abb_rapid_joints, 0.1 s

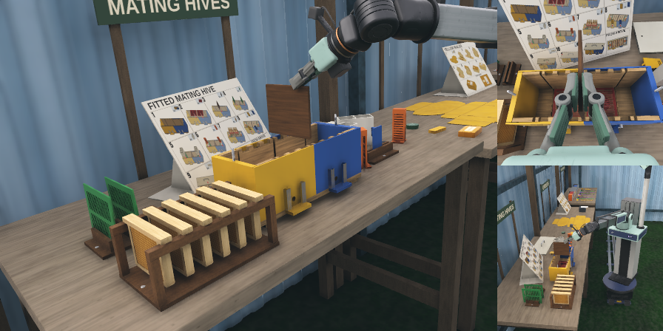R joints -2 99 148 148 -52 -72 -112, 891 -143 288, 42 -73 -53, -87 -49 -2, 5. Torso joints 646. Camera 1206 748 408, -19 -93 -31, -97 23 -10
MoveAbsJ [-1.8,99.4,148.0,148.0,-51.6,-72.2,-112.4], vmax, fine, tool0;
g_MoveTo 4.8;
Set_torso [645.6];

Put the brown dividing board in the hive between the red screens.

MoveAbsJ [-1.8,98.6,147.6,147.6,-51.3,-72.2,-112.3], vmax, fine, tool0;
g_MoveTo 0.0;
